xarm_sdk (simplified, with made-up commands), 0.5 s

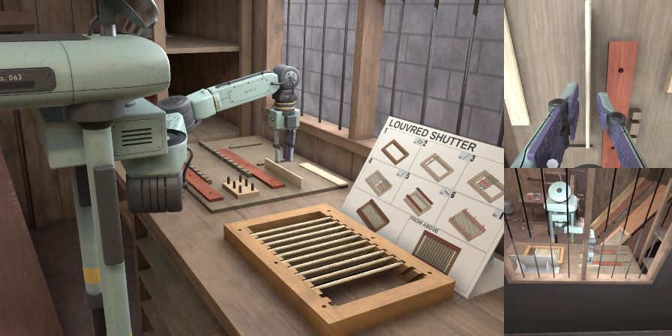R 730 340 89, 0 0 -100, -100 0 0, 23. Base. Camera -23 -921 541, 43 84 -32, 89 -45 1
arm.set_servo_cartesian([730.3, 339.5, 89.4, -179.9, -0.1, -89.8])
arm.set_gripper_position(165)
base.move(0.0, 0.0, 0.0)

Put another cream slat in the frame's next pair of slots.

arm.set_servo_cartesian([730.6, 339.1, 70.5, -179.9, 0.1, -89.7])
